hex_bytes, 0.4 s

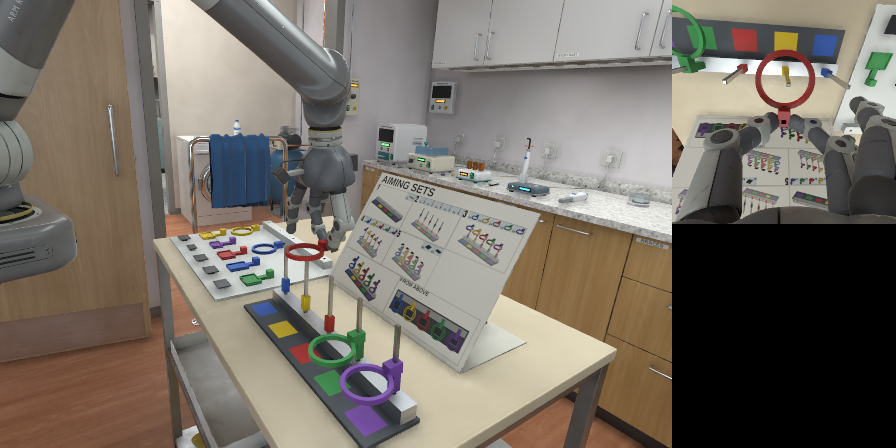R -4 248 726, 6 99 9, -55 -5 84, 10, tips 0 -18 175, 30 94 176, 0 15 177, -30 97 176. Base. Camera 431, 1 29 96, 100 -5 0

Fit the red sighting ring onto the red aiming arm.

8E74D17CF800800800FFF800800800800800800800800800800800800800800800
